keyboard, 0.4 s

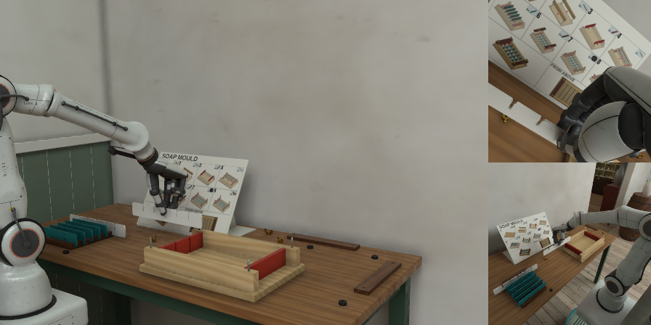R -261 420 1670, 2 100 5, 57 -5 82, 0, tips 21 58 176, 33 77 178, 10 77 177, -14 60 80, -31 59 72. Base. Camera 558, 0 16 99, 100 2 0

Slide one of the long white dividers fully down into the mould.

> d69 r3 s62
